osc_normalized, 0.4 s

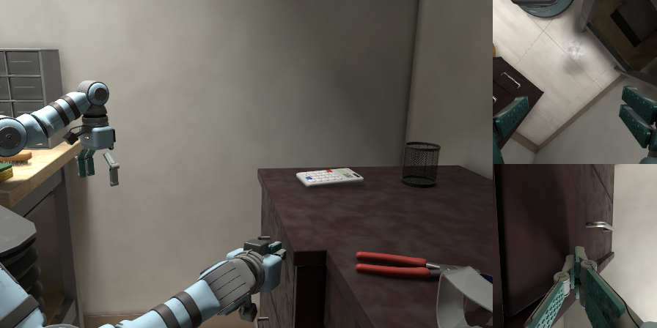R 579 -351 175, 94 25 -22, -26 97 0, 0. L 552 212 218, 0 0 -100, 0 100 0, 120. Camera -45 -790 554, 74 62 -25, 64 -77 1

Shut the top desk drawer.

[-0.050, 0.053, 0.016, -0.001, 0.002, -0.018, 0.82, -0.003, 0.006, 0.000, 0.000, 0.000, 0.001, -1.00]
